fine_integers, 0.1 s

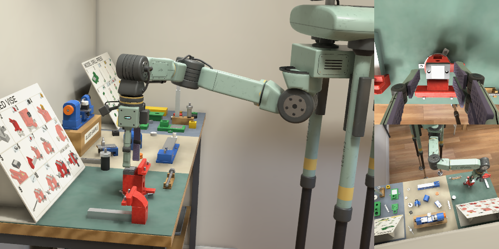R 751 152 912, 2 0 -100, -26 -97 -1, 54. Base. Camera 836 1540 1355, -17 -96 -24, -99 16 4
75087,15246,91231,-31110,4065,-272,5432,0,0,0

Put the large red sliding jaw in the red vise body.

74817,17648,93657,-30923,4031,-2266,5431,-1,8,3
